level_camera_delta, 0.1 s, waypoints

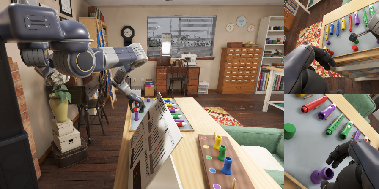R -40 427 1053, 0 100 0, 99 0 16, 33, tips 15 22 125, 24 71 125, 7 70 126, -10 40 66, -21 39 59. L -297 165 1138, 0 100 0, -90 0 -44, 49, tips 15 -15 124, 24 -79 125, 6 -79 125, -10 -40 66, -22 -39 59. Base. Camera 496, 0 29 96, 100 1 0

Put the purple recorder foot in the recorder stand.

R500507499500500500485t499507500i500492500m500490500r500501499l500501499 L501500499500500501499t500500500i500500500m501500500r501500500l500500500 B500500500
